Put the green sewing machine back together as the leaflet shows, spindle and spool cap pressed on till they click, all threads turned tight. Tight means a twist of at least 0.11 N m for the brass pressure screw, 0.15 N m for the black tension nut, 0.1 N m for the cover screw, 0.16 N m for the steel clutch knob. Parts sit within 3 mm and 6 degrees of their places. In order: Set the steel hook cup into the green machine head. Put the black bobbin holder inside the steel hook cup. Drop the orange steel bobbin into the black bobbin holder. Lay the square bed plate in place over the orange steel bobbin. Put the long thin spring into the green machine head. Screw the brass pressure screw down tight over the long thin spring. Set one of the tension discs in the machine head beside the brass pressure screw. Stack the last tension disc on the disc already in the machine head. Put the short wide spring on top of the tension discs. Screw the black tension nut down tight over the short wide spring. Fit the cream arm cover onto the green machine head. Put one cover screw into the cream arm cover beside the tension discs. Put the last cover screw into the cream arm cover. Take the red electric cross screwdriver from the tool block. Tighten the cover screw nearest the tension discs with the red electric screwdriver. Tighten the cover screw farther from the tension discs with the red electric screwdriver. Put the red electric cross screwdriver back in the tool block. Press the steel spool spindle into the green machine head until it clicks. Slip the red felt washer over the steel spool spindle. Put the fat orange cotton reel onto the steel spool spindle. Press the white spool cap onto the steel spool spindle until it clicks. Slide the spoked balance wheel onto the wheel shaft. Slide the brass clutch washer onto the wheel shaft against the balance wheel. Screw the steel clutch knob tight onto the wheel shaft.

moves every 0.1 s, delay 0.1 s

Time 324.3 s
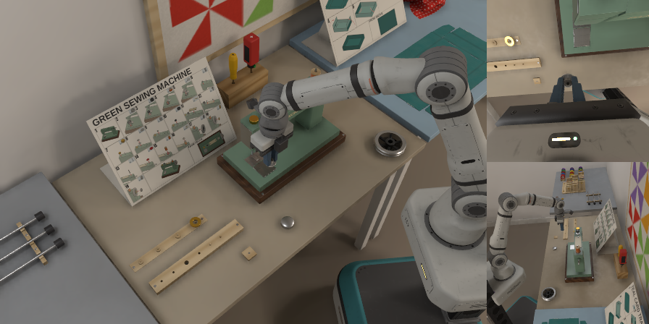C553 R524773461500600500576500565015e605678438

R527472553
R526473554
R526475554
R527476555
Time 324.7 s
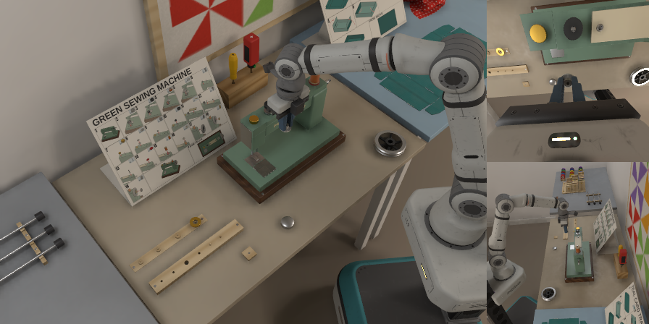C553 R535762483500600500576500565015e614675444

R528477555
R528480556
R528483556500500500500
R527487557
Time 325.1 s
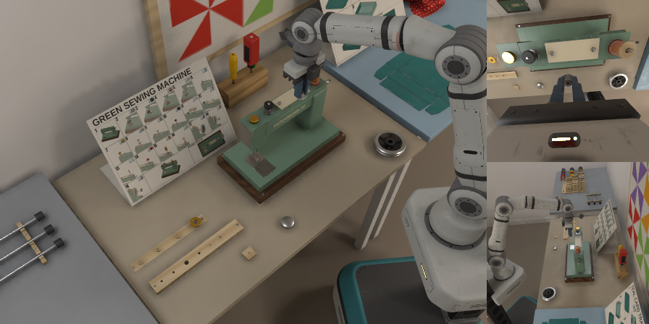C553 R546753505500600500576500565015e619674450

R527490555
R522494545
R516497532
R510498520
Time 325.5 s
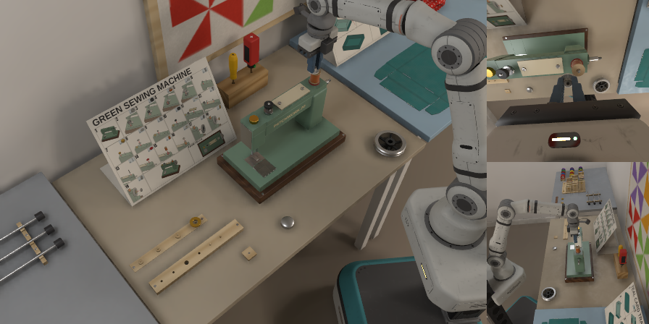C553 R556749525500600500576501565015e620676459

R506499512
R502500506
R500500502
hold
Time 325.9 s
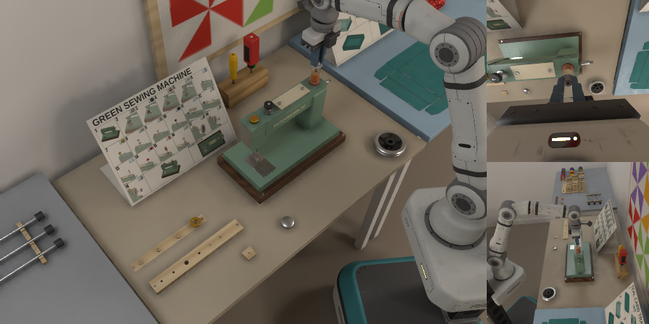C553 R558749530500600500576500565015e620677462

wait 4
R501501500
R501503500
R500504500
R500505500
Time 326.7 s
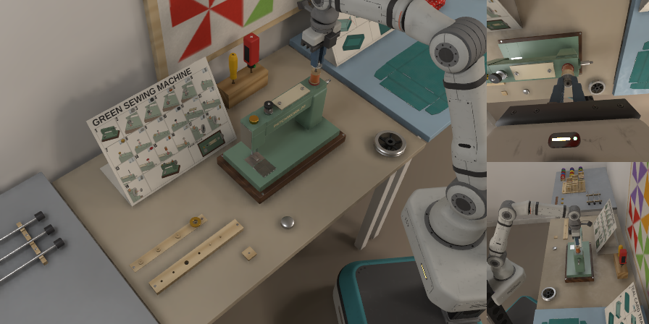C553 R558750530500600500576500565015e620677462

R500505500
R500505500
R500504500
R500504500
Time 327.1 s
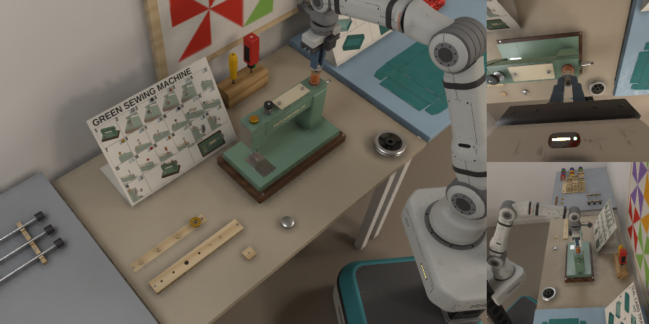C553 R558752530500600500576500565015e620678462

R500503500
R500503500
R500504500
R500505500
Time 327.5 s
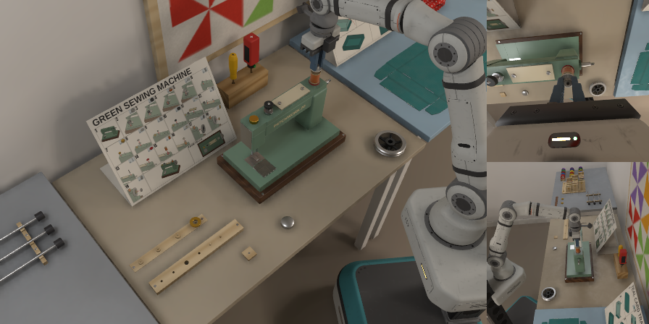C553 R558753530500600500576500565015e620678462

R501505500
R500504500
R500502500
hold
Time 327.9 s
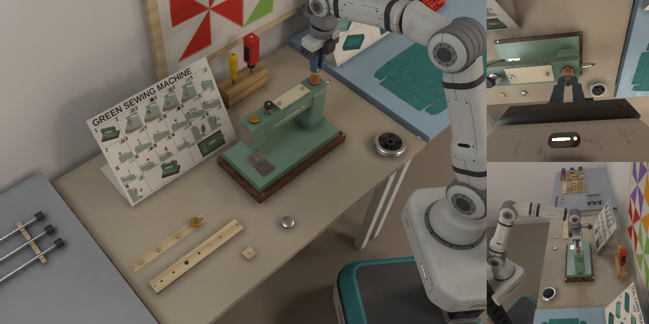C553 R558755530500600500576500565015e619678462

hold
R500504500
R500505500
R500507500
R500508500
hold
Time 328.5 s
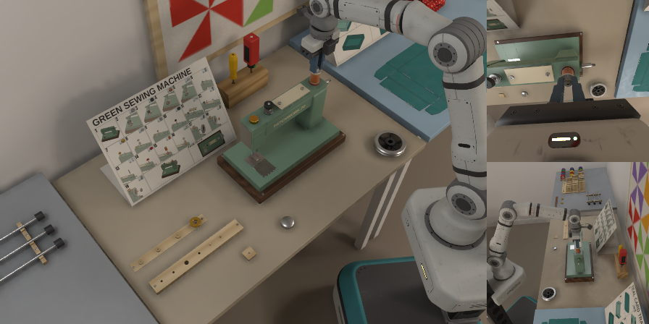C553 R558755530500600501576500565015e619678462

R500508500
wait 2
R500505500
R500502500
R500499500
R500497500
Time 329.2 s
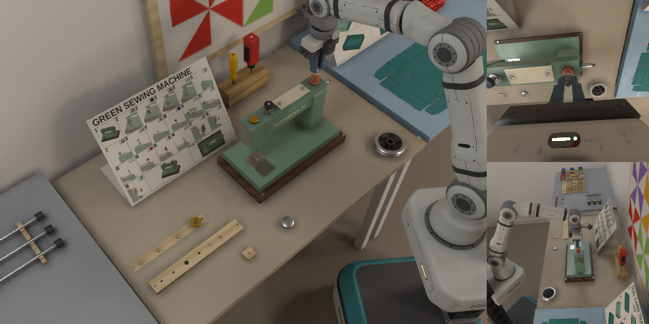C553 R558755530500600500576500566015e619678462

hold
hold
R500499500
hold
hold
hold
R500500500
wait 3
R500500500500500500510
